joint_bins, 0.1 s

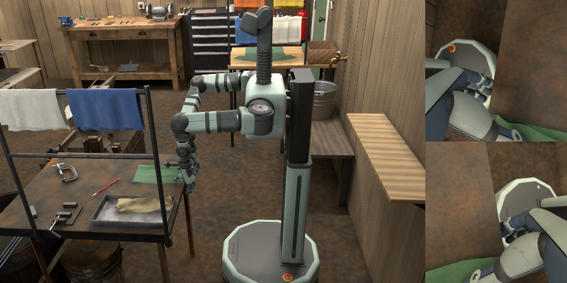R joints 89 12 57 95 58 2 142, 433 -68 706, 49 29 -82, -71 -41 -58, 73, tips 13 -6 105, 17 78 107, 3 81 106, -11 80 102. L joints 93 10 51 96 53 0 143, 434 71 707, 49 -30 -82, 70 -43 57, 73, tips 13 4 105, 18 -80 106, 4 -82 105, -11 -79 102. Torso joints 691. Base. Camera 105 1494 1724, 10 -87 -47, -99 -9 -4

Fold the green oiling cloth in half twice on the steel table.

128 128 128 130 128 131 130 227 128 132 129 128 132 129 128 130 128 128 129 128 128 129 128 131 127 132 130 210 128 125 128 128 131 128 128 130 128 128 130 128 128 128 128 128
